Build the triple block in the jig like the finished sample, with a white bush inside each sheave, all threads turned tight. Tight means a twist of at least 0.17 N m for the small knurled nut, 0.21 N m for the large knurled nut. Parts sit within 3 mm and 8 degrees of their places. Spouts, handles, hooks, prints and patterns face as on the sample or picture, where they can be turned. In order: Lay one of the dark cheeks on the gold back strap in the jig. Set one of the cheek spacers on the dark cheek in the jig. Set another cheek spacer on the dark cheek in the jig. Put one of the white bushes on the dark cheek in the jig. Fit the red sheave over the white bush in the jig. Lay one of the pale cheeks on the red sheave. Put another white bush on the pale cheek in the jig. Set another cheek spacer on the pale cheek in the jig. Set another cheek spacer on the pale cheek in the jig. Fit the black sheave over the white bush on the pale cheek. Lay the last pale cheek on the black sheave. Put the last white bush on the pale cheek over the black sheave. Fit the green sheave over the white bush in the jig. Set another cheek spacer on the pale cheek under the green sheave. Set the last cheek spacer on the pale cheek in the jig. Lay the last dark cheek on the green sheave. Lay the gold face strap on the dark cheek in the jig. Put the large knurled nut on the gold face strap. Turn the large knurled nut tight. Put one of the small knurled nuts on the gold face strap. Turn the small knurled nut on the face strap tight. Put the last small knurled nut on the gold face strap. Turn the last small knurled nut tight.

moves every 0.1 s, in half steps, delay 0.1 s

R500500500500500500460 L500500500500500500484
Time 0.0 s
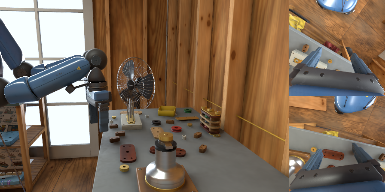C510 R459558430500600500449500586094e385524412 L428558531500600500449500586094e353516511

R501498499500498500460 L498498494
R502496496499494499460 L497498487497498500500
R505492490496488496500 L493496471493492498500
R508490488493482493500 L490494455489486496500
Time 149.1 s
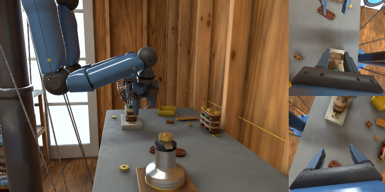C510 R499552466496592539579480558078e425518432 L486549506507582443401500488043e403518538

hold
L497500505
L492502512
L486506520
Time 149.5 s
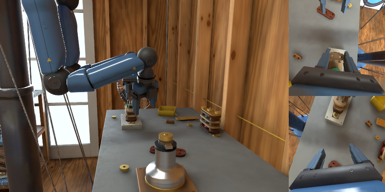C510 R499552466495592539579480558078e425518432 L485549506507582443401500488043e403518538

L484510525501498501500
L491514516
L497518505
L499520501
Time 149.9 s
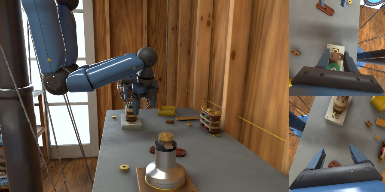C510 R499552466496592539579480558078e425518432 L483552510507582443401500487043e400518538

L500520500
L500520500
L500520500
L497524500
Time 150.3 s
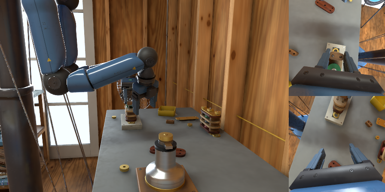C510 R499552466495592539579480558078e425518432 L483556510507582443401500487043e400518538

L497528500
L500524500
L500514500
L500506500
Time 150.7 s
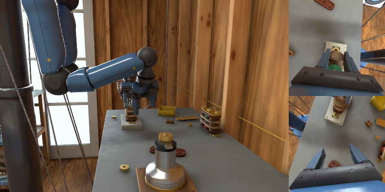C510 R499552466496592539579480558078e425518432 L482562510507582443401500487043e399518538

L500502500
hold
hold
L500498500499500499510
L500498500499500499509
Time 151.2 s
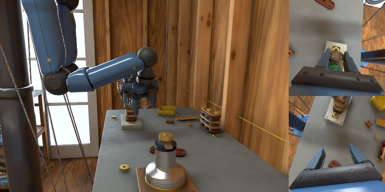C510 R499552466496592539579480558078e425518432 L483562510507582443401500487043e399518538

L500500500
hold
hold
hold
